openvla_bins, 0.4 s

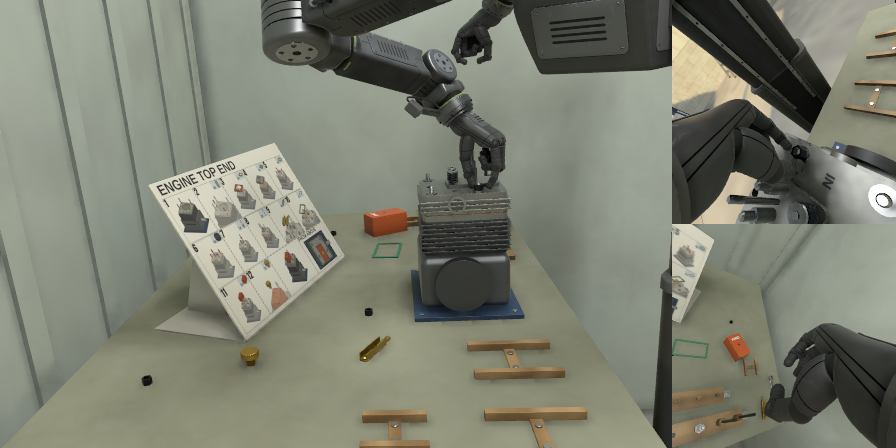R 294 -342 1273, 8 96 28, -70 -14 70, 14, tips 14 20 91, 14 57 92, 5 37 62, -8 34 56, -18 32 50. L 246 -71 989, 8 96 27, -81 -10 58, 8, tips 16 -24 105, 13 -52 105, 5 -37 62, -8 -33 56, -18 -33 50. Base. Camera 1184, -8 -96 -27

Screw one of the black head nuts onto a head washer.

129 128 129 128 128 128 46 128 128 128 128 128 128 128 128 128 128 128 128 128 128 128 119 131 121 128 128 128 14 128 128 128 128 128 128 128 128 128 128 128 128 128 128 128 128 128 128
